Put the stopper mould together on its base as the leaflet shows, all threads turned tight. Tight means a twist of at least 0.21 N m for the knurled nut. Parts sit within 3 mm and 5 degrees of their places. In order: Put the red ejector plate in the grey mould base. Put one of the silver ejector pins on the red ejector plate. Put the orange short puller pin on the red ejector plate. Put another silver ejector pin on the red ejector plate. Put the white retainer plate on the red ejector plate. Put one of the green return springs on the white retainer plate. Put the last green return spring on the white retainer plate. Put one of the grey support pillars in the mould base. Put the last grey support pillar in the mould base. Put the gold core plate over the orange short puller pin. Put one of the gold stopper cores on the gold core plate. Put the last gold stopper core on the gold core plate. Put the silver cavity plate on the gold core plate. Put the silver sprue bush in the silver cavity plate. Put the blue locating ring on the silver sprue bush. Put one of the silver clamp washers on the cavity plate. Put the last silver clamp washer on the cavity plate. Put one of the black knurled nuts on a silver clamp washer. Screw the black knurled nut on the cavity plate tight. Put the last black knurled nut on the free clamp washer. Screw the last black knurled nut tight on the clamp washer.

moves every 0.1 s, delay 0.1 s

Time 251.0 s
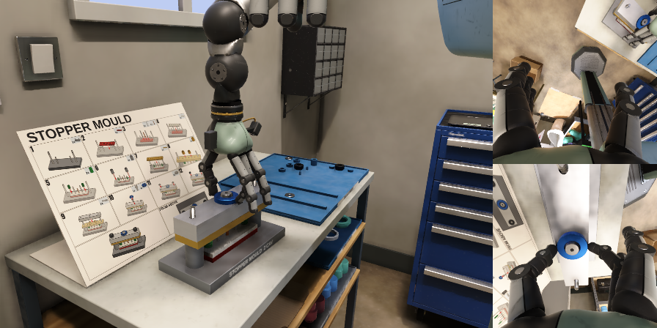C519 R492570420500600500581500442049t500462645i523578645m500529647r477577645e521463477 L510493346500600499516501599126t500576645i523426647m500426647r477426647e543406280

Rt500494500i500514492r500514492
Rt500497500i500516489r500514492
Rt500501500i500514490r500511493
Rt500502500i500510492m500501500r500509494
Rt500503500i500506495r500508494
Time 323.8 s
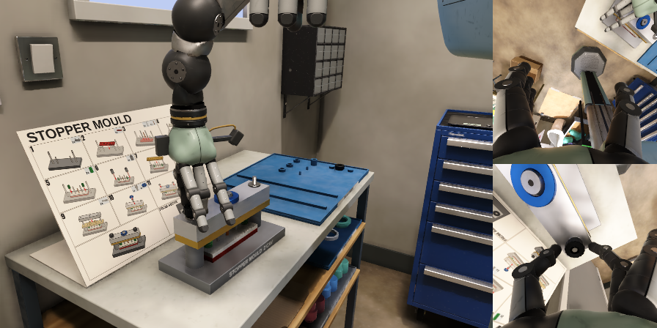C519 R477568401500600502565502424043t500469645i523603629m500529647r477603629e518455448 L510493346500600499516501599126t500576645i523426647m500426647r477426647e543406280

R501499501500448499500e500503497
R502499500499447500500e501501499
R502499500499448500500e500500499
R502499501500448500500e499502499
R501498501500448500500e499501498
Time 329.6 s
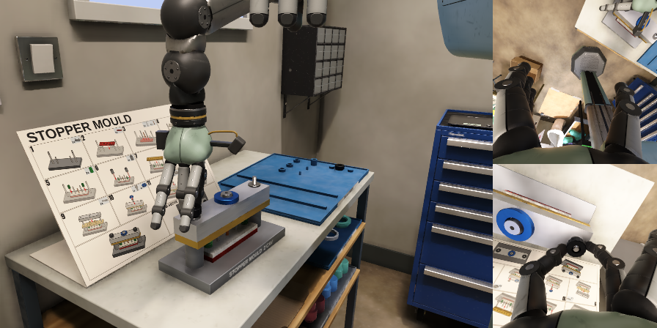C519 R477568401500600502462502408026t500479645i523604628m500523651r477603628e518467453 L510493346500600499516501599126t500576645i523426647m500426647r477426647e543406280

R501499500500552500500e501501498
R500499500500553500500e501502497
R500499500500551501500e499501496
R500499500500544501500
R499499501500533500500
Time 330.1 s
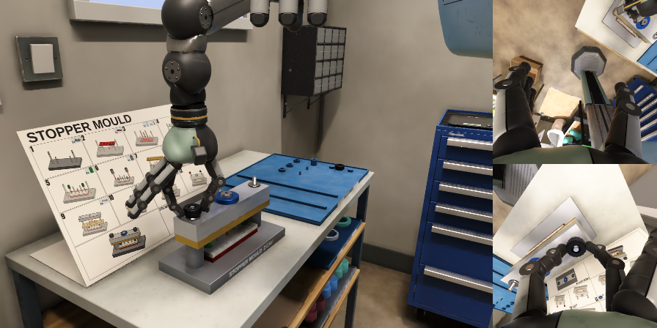C519 R477568401500600502402500479026t500479645i523604628m500523651r477603628e518468453 L511493346500600499516501599126t500576645i523426647m500426647r477426647e543407280

R499499501500518500500
hold
R499499502500501501500
hold
hold
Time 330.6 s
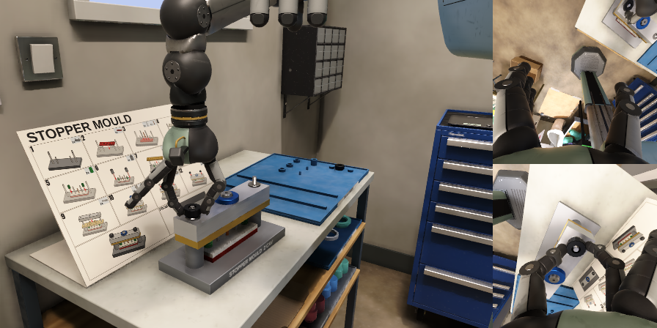C519 R477568401500600502400500503026t500479645i523604628m500523651r477603628e518470454 L511493346500600499516501599126t500576645i523426647m500426647r477426647e543406280

Rt500499500m500490498
Rt500499500m500497499
Rm500501500
R501499501500498500500
R501499501500489500500t500502499m500502500
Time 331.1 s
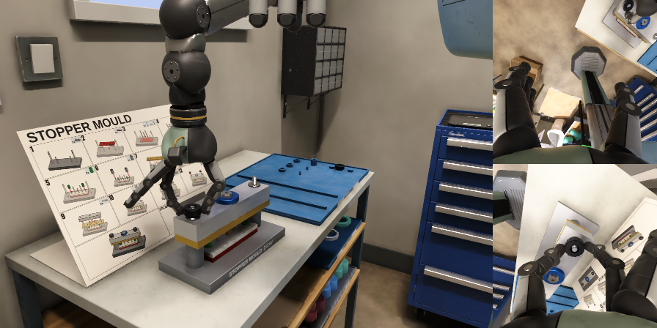C519 R477568401500600502400500502030t500476646i523604628m500523650r477603628e518469454 L510493346500600499516501599126t500576645i523426647m500426647r477426647e543406280

R501499501500478500500t500501500m500502500
R501499501500466500500t500499500m500504500e499489495
R501499501500455500500t500495499m500505498
R501499501500451500500t500491499i500499501m500505497r500499501
R502499501500451499500t500488498m500505497
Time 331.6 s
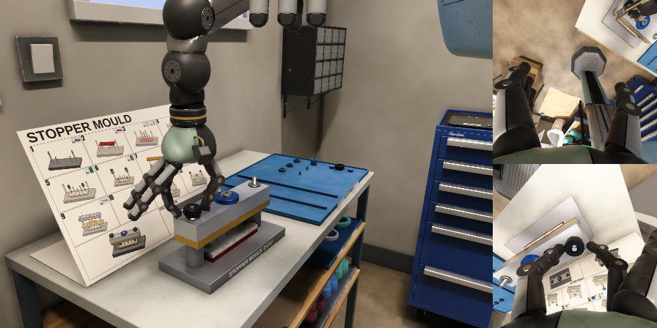C519 R477568401500600502421501438038t500472645i523604628m500528649r477603628e518464452 L510493346500600499516501599126t500576645i523426647m500426647r477426647e543406280

R502499501500451499500t500493499m500502498e500485491
R502499500500451500500t500499500
R502498500500451500500t500502501
R502498501499451500500t500504501m500499500
R501499502499451500500t500503500e501494496
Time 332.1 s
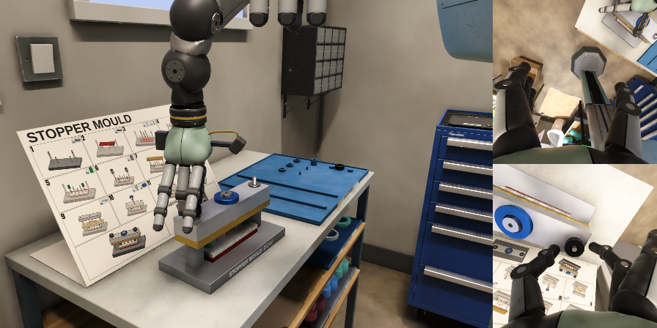C519 R477568401500600501504501400045t500467645i523603629m500530647r477603629e518456449 L510493346500600499516501599126t500576645i523426647m500426647r477426647e543407280

R501500502500451500500e500500497
R501500501500451500500
R502500500500450499500e499501496
R501497500500450500500e500502498
R502500501500451500500e499503499
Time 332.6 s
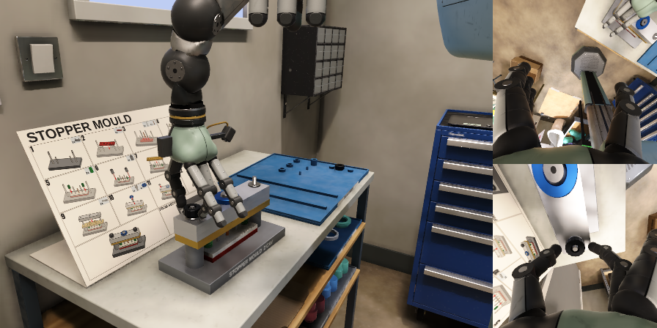C519 R477568401500600501583501444042t500469645i523603629m500529647r477603629e518455448 L510493346500600499516501599126t500576645i523426647m500426647r477426647e543406280

R501499501500451500500e500501497
R501499501500452500500e499501498
R502499501500459500500e501503498
R502499501500469500500e499504500
R501499501500483500500
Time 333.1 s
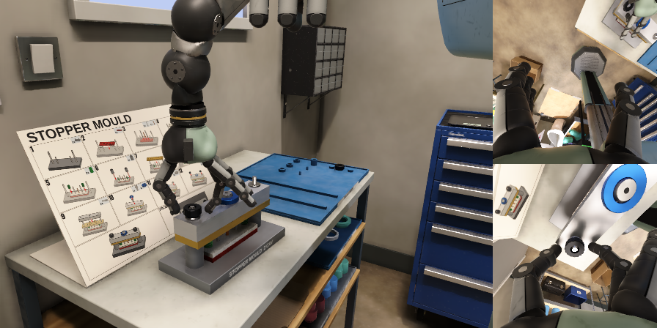C519 R477568401500600502598499521042t500469645i523603629m500529647r477603629e518456448 L510493346500600499516501599126t500576645i523426647m500426647r477426647e543406280

R501499501500494500500
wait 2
Rt500501500m500498500
Rt500505500m500495500
Rm500495500
Rt500505500m500495500
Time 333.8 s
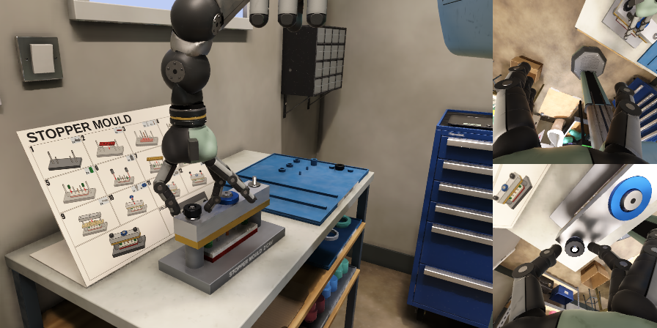C519 R477568401500600502596499527037t500471645i523603629m500526647r477603629e518456448 L510493346500600499516501599126t500576645i523426647m500426647r477426647e543406280

Rt500505500m500495500
Rt500505500m500495500
Rt500505500m500494500
Rt500505499i500499501m500491497r500499501
Rt500516494i500496504m500474488r500495504
Rt500527487i500494505m500460476r500494505
R501499501500502500500t500530485i500494505m500457473r500494505
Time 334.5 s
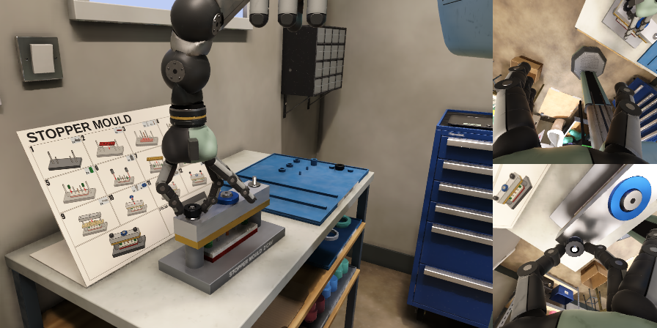C519 R477568401500600502596499527025t500477645i523601631m500520646r477600631e518456448 L510493346500600499516501599126t500576645i523426647m500426647r477426647e543406280

R501499501500512501500t500530485i500494505m500457474r500494505
R501498501500524501500i500494505r500494505
R501498501500538500500t500529486i500493505r500493505
R501498501500549500500r500493504
R501498501500553501500
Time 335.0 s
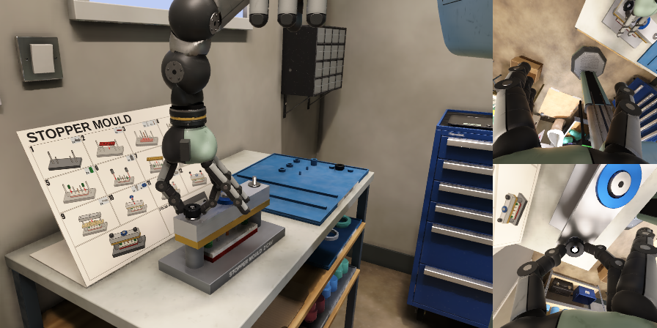C519 R477569401501600502598500482024t500478644i523591639m500520646r477590639e518461450 L510493346500600499516501599126t500576645i523426647m500426647r477426647e543406280

R501498501500554501500i500496502r500495503
R501498502500554501500i500496502r500493504
R501498502500554501500i500496502e500510501
R501498502500554501500i500495503r500496502e500504500
R501498502500554500500e500500498
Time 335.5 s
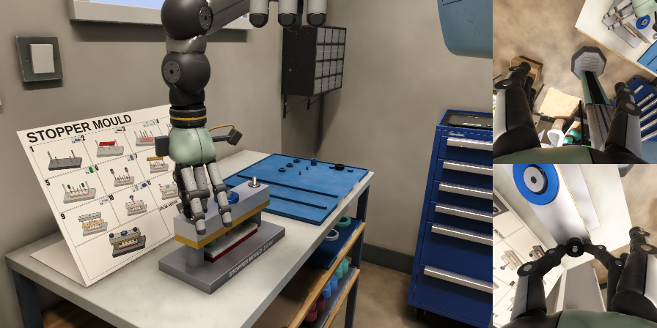C519 R477569401500600501535501406024t500478644i523585642m500520646r477581644e518467453 L510493346500600499516501599126t500576645i523426647m500426647r477426647e543406280

R501498502500554500500e499499496
R501498501500554501500r500498500e499500497
R501498501500555501500e499500497
R501498502500554500500r500498501e499500496
R501498502500554500500e499500496
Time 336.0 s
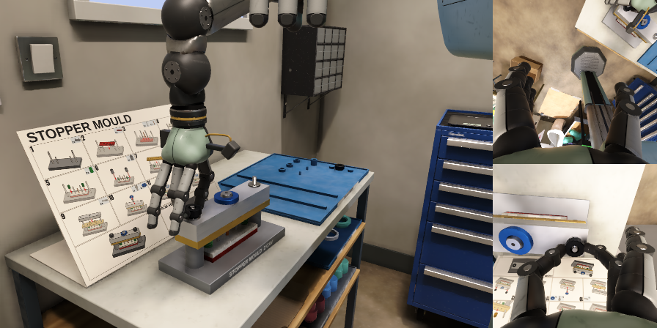C519 R477569401500600501437501422024t500478644i523582644m500520646r477578644e518467453 L510493346500600499516501599126t500576645i523426647m500426647r477426647e543406280

R501498501500553500500e500500497
R501498501500545500500e500500497
R501498502500535500500
R501498502500520500500
hold
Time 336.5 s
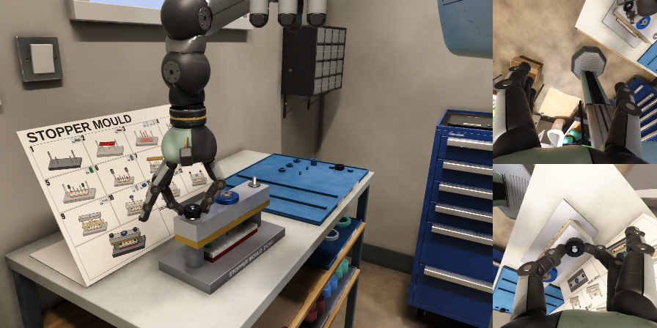C519 R477569401500600501400500493024t500478644i523581644m500520646r477578645e518468454 L510493346500600499516501599126t500576645i523426647m500426647r477426647e543406280

hold
Rt500523490m500466483
Rt500508497m500487496
Rt500499500m500500501
Rm500501500
R502498501
Rt500500499m500500499
Rt500498499m500502499
Rt500494500i500507496m500507500r500508496
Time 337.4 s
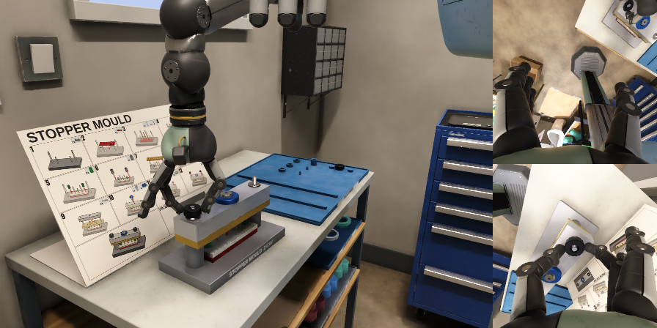C519 R477568401500600501400500495030t500475644i523581644m500523646r477578645e518468454 L510493346500600499516501599126t500576645i523426647m500426647r477426647e543406280

Rt500493500i500512493m500507500r500514492
Rt500495501i500515490m500505500r500518488
Rt500498501i500513491m500502500r500513491
Ri500508493r500510492
R502499501500499500500r500506495
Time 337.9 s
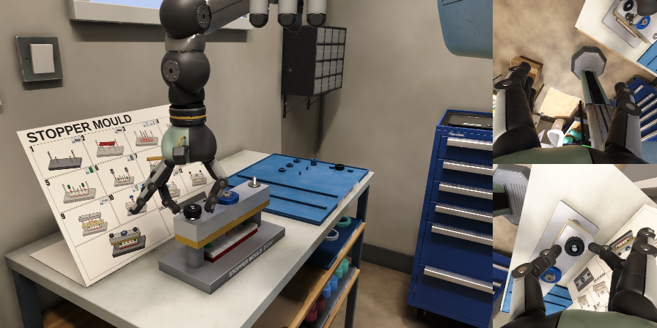C519 R477568401500600501400500495042t500469645i523597634m500529646r477596634e518468454 L510493346500600499516501599126t500576645i523426647m500426647r477426647e543406280

R502499501500490500500i500504496r500505497
R501499501500480500500
R501499501500468500500r500502499
R502499501500458500500i500501499e499488494
R502499501500455500500
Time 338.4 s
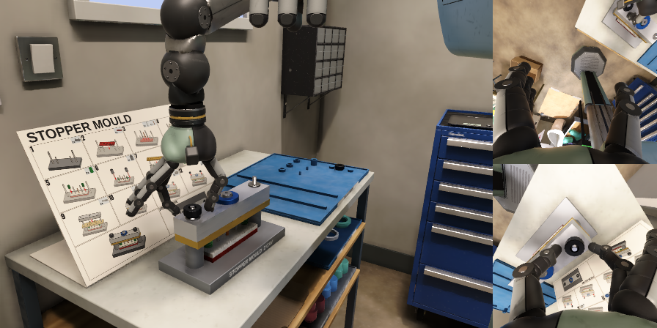C519 R477568401500600501409501458042t500469645i523602629m500529646r477603629e518465452 L510493346500600499516501599126t500576645i523426647m500426647r477426647e543406280

R502499501500454500500
R501499501500454500500e500487492
R501499501500455500500
R502499500500462500500
R502499501500471500500
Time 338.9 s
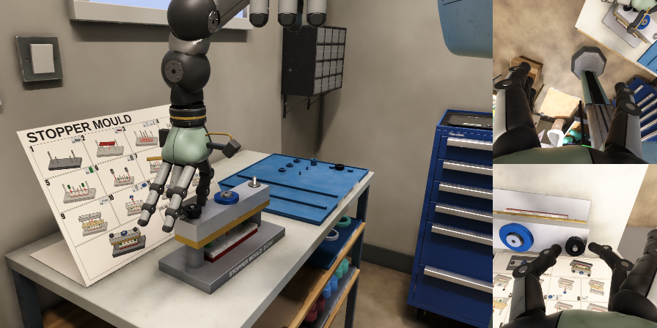C519 R477568401500600502473502404042t500469645i523602629m500529646r477603629e517458449 L510493346500600499516501599126t500576645i523426647m500426647r477426647e543406280

R501499501499484500500
hold
R501499502500500500500
hold
R502499501t500502500m500499500
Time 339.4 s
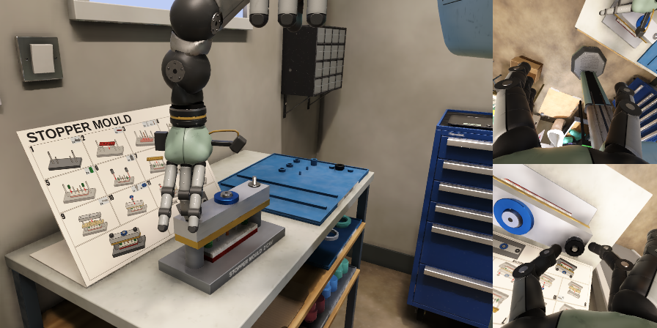C519 R477568401500600502493502400042t500469645i523602629m500529646r477603629e517457449 L510493346500600499516501599126t500576645i523426647m500426647r477426647e543406280

Rt500505500m500496500
Rt500505500
Rt500505500m500496500
Rt500505500m500496500
Rt500505500m500496500
Rt500505500m500496500
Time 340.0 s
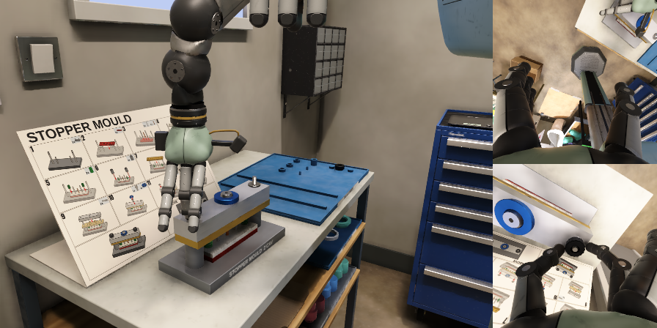C519 R477568401500600502493502400029t500477645i523602629m500523647r477603629e517457449 L510493346500600499516501599126t500576645i523426647m500426647r477426647e543406280

Rt500505498i500500501m500493498
Rt500517493i500498502m500475490r500497502
Rt500527487i500494505m500461479r500494505
R501499500500502500500t500530485i500494505m500457475r500494505
R501498500500511500500t500530485i500494505r500494505
R501498500500523500500i500494505r500494505e500505499
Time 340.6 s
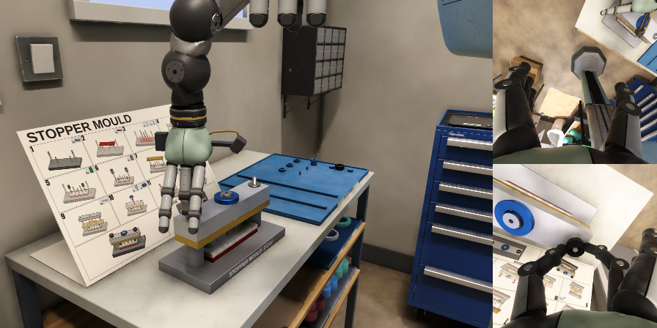C519 R477568401500600502486502401025t500479644i523597634m500521646r477596635e517458449 L510493346500600499516501599126t500576645i523426647m500426647r477426647e543406280

R501498501500537501500i500493505r500493505
R501498501500546501500i500493504r500494504
R502499501500542500500i500493504
R501499501500534500500i500493504r500496502
R501499501500520500500i500493504r500496502
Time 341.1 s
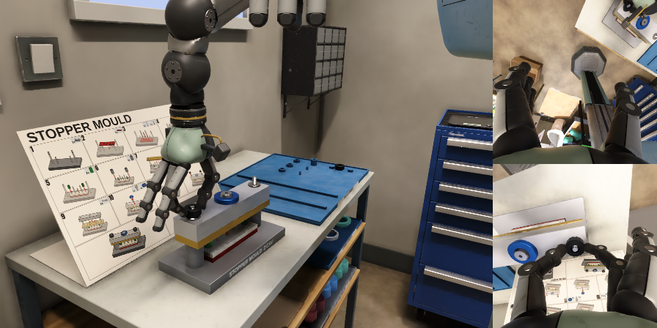C519 R477568401500600501425501434024t500479644i523586641m500521645r477588640e518464452 L510493346500600499516501599126t500576645i523426647m500426647r477426647e543407280

Ri500493504r500495503
Ri500494503r500495503
hold
R501499500500502500500
R501499500500510500500e500500496
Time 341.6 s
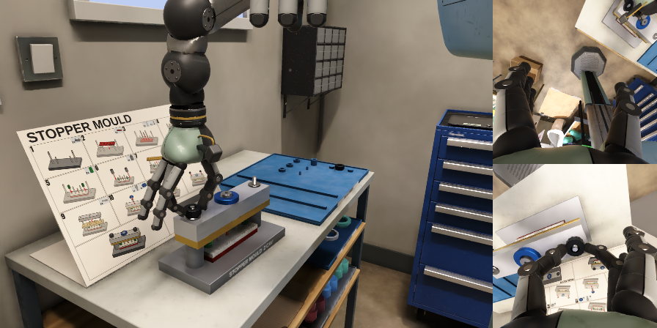C519 R477568401500600501421501438024t500479644i523579645m500521645r477582644e518464452 L510493346500600499516501599126t500576645i523426647m500426647r477426647e543407280

R501499500500518501500
R501499501500522501500
R501499501500523500500
R501499501500516500500
hold
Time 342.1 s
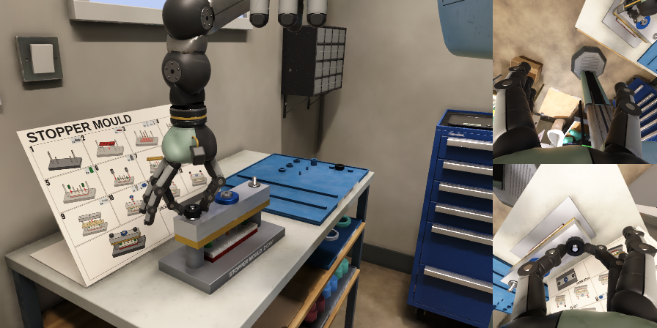C519 R477568401500600501405500468024t500479644i523578645m500521645r477581644e518466453 L510493346500600499516501599126t500576645i523426647m500426647r477426647e543406280

hold
Rt500523490m500467484
Rt500508497m500488496
Rt500499500m500500501
Rm500501500
hold
R502499500t500500499
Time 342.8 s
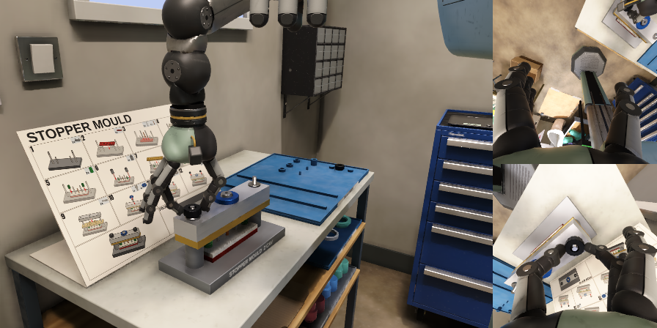C519 R477568401500600502405500469029t500476645i523578645m500523646r477581644e518466453 L510493346500600499516501599126t500576645i523426647m500426647r477426647e543406280

Rt500498500m500502500
Rt500494500i500508496m500506500r500507496
Rt500493500i500514492m500506500r500512493
Ri500516491m500504500r500515490
Rt500497500i500513491r500513491
Ri500511492r500508493
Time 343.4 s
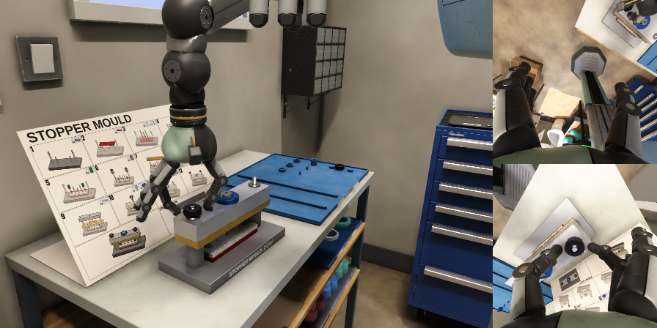C519 R477568401500600502405500469042t500470644i523593637m500529646r477594636e518466453 L510493346500600499516501599126t500576645i523426647m500426647r477426647e543406280

R501498502i500507494r500506494
R501491502i500505496r500504496
R503483503
R507476512500498500500r500502499e499480514
R511473523500495500500e499470525
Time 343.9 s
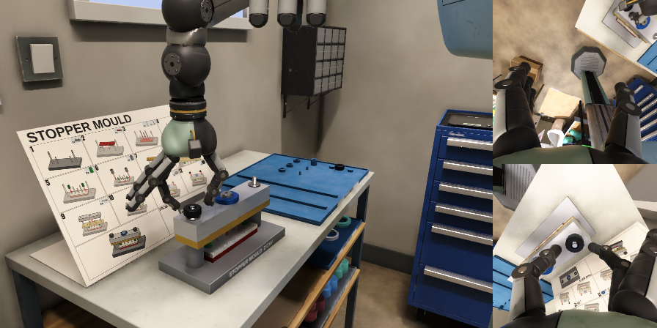C519 R477564402500600501405500469042t500469644i523603629m500529646r477602630e518461457 L510493346500600499516501599126t500576645i523426647m500426647r477426647e543406280

R516484535500492500500e502479537
R521499544500491499500e506492543
R523506549500490499500e509497547
R523508550500490500500e513499546
R523508549499490500500e516497544
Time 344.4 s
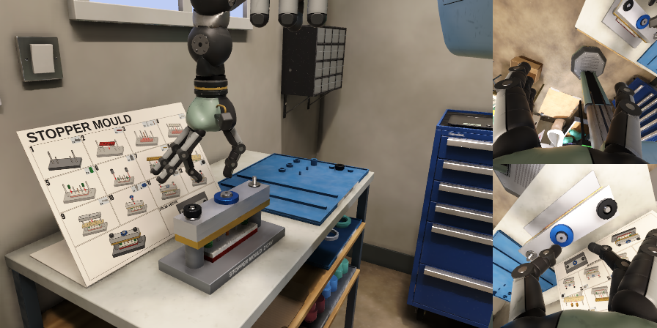C519 R487560423500600501411500454042t500469644i523602629m500529646r477603629e523455481 L510493346500600499516501599126t500576645i523426647m500426647r477426647e543406280

R523508550500489499500e519503546
R523507549500489500500e522504544
R524509550500490500500
R523507550500490500500
R524508550500490500500
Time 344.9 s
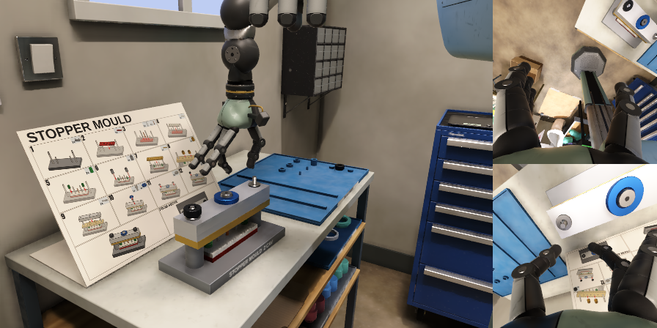C519 R500565450500600501422500437042t500469644i523602629m500529646r477603629e536455506 L510493346500600499516501599126t500576645i523426647m500426647r477426647e543407279

R524508549500490500500e530499534
R526509548500489500500e533498533
R527508548500489500500e537503533 Le498500502
R529508547500490500500e543512534
R530508546500490500500e546513530 Le498500502
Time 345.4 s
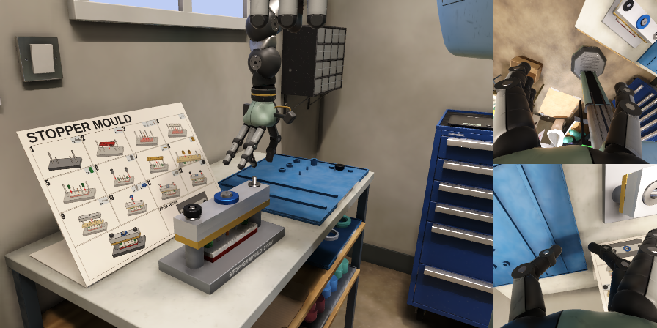C519 R514569477500600500437500422042t500469644i523602629m500529646r477603629e558457525 L510493346500600499516501599126t500576645i523426647m500426647r477426647e543407279

R531509546500489500500
R532508544500489500500
R533508543500490500500e549508518
R534507542500490500500
R536507541500489500500
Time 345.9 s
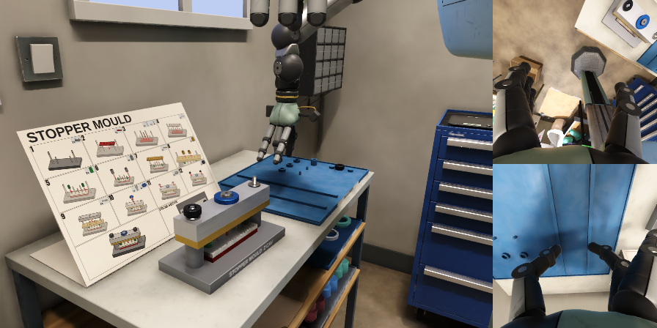C519 R532574501500600499453499412042t500469644i523602629m500529646r477603629e586461537 L511493347500600499516501599126t500576645i523426647m500426647r477426647e543407279

R537508540500489500500
R538508539500489500500
R539508538500489500500
R539508537500490500500
R540508536500490500500
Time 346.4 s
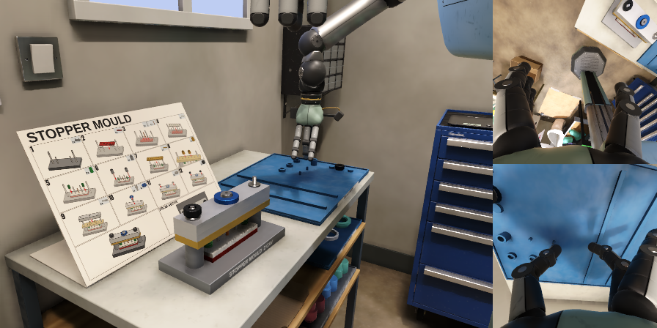C519 R553579523500600498473498404042t500469644i523602629m500529646r477603629e612462538 L511493347500600499516501599126t500576645i523426647m500426647r477426647e543407280

R540507537500490500500
R539507536500490500500
R539507535500489500500
R534509531499491501500
R528511525500493501500
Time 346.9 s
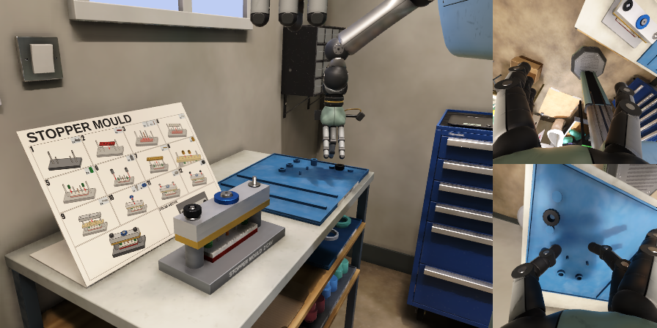C519 R574584542501600496492496400042t500469644i523602629m500529646r477603629e629461536 L511493347500600499516501599126t500576645i523426647m500426647r477426647e543407280

R519513516500495500500
R509514507
R503511502501499500500e488499504
R501506499e491498502
R501502498
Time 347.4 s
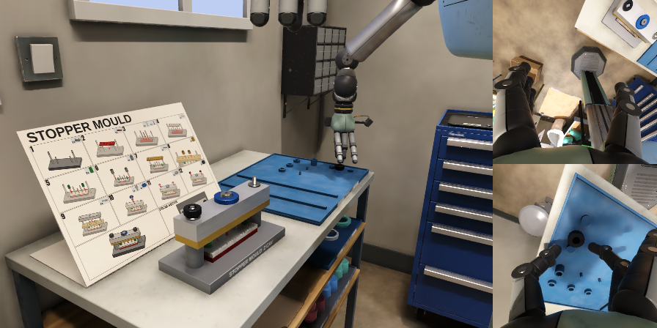C519 R581591549501600496498496400042t500469644i523602629m500529646r477603629e626461536 L510493347500600499516501599126t500576645i523426647m500426647r477426647e542407280

hold
R502499499500500500500
hold
hold
hold
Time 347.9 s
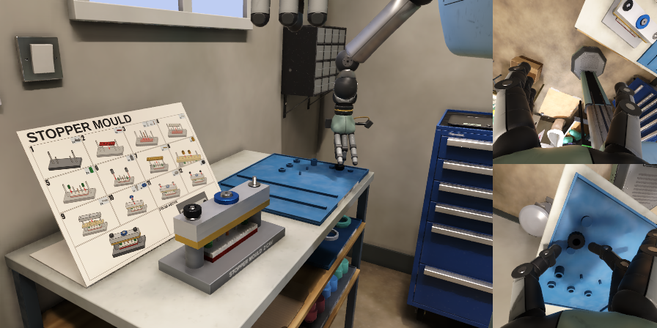C519 R581591549501600496498496400042t500469644i523602629m500529646r477603629e625461536 L511493347500600499516501599126t500576645i523426647m500426647r477426647e542407280

hold
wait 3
R501499498
R500499497
hold
hold
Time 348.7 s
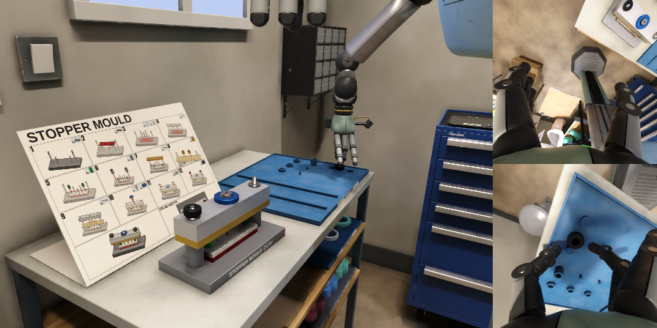C519 R581591548501600496498496400042t500469644i523602629m500529646r477603629e625461536 L511493347500600499516501599126t500576645i523426647m500426647r477426647e542407280

hold
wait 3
R502504498
R502509497
R502510498500499500500
R501509498
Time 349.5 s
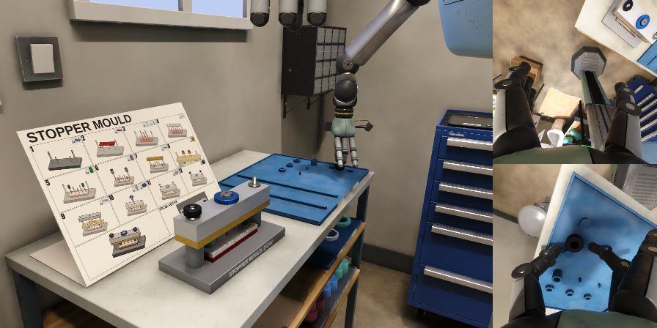C519 R581595548501600496499496400042t500469644i523602629m500529646r477603629e623461537 L511493347500600499516501599126t500576645i523426647m500426647r477426647e542407280

R500507499
R500503499
hold
hold
R501499499
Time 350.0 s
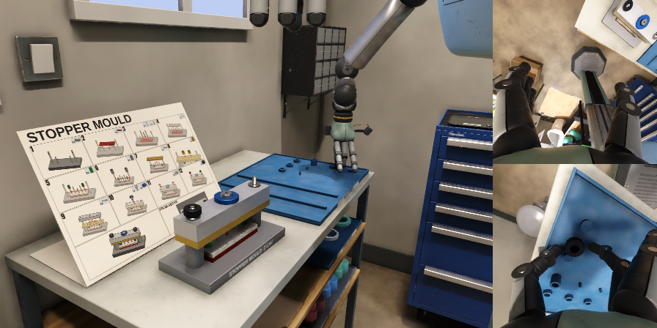C519 R581597548501600496499496400042t500469644i523602629m500529646r477603629e621462537 L511493347500600499516501599126t500576645i523426647m500426647r477426647e542407280

hold
Rt500501500m500499500
Rt500504500m500496500
hold
Rt500504500m500496500
Rt500504500m500496500
Rt500504501m500496501
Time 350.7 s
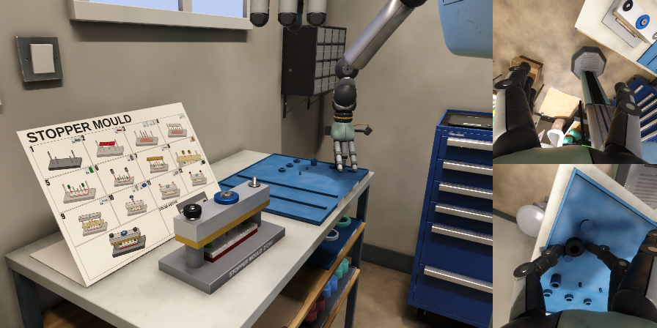C519 R581597548501600496499496400033t500474644i523602629m500524646r477603629e620462537 L511493347500600499516501599126t500576645i523426647m500426647r477426647e542407280

Rt500504501m500496501
R501499499t500504500m500496500
Rt500502499
Rt500506498i500498502m500489496r500498502
Rt500511496i500495504m500482493r500495505
Rt500513495i500492506m500480492r500492506
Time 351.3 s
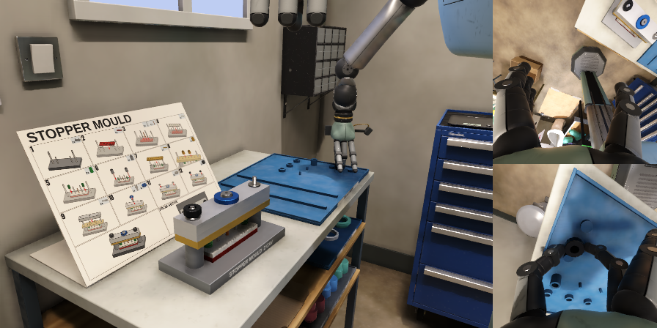C519 R581597548501600496499496400026t500476645i523600631m500520646r477601631e620462537 L511493347500600499516501599126t500576645i523426647m500426647r477426647e542407280

Rt500513496i500494505r500493506
Ri500494505r500494505
Ri500493505r500493505
Ri500494504
hold
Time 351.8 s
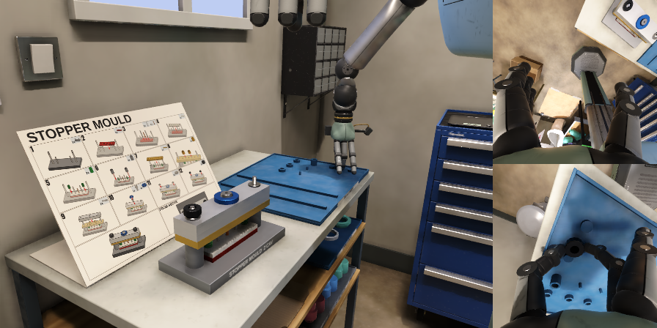C519 R581597548501600496499496400026t500477644i523589640m500520646r477589640e620462537 L511493347500600499516501599126t500576645i523426647m500426647r477426647e542407280

R501498499i500496502r500496502
R501491499i500496503r500496502
R500483498i500495503r500496502
R498472496500497501500i500497502r500496502
R497465493500493501500i500501499m500481493r500496502
R494472488501489500500i500501499r500496502
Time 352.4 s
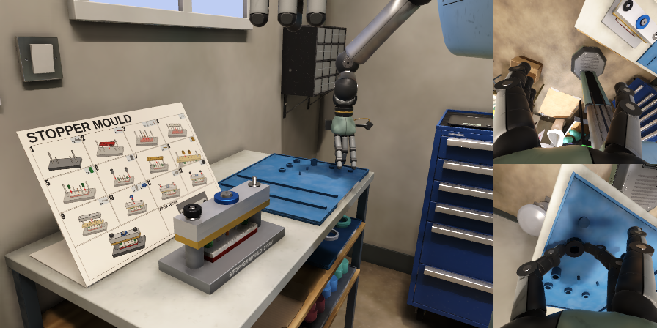C519 R581588547500600496502496400026t500477644i523584643m500520646r477583643e629459535 L510493347500600499516501599126t500576645i523426647m500426647r477426647e542407280

R490485484501485500500
R488493482500482500500i500498501r500497501
R488495482500482500500i500497502
R489495482500482501500
R490495481500482501500
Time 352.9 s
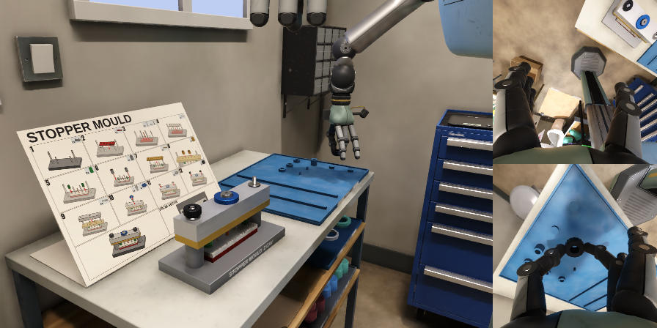C519 R575582539501600497532497405026t500477644i523583643m500520646r477578645e628459536 L510493347500600499516501599126t500576645i523426647m500426647r477426647e542406280

R489495481500482501500i500500499r500499500
R489495481500482501500
R489495481501482501500i500500499
R488495482501482501500i500496502
R489496482500482500500
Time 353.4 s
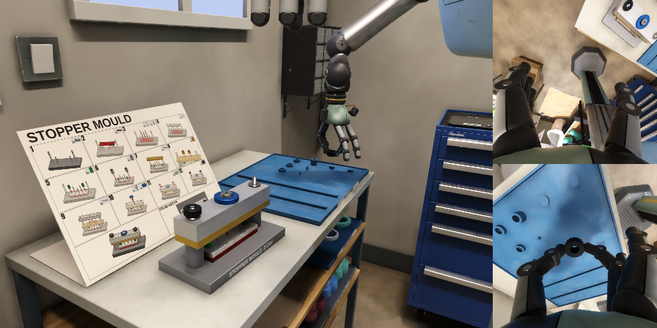C519 R568580529500600498563498423026t500477644i523582643m500520646r477577645e624459537 L511493347500600499516501599126t500576645i523426647m500426647r477426647e542406280

R489495481500482500500
R489495481501481501500
R489495482501481501500
R489495481500482501500
R489495481500482501500
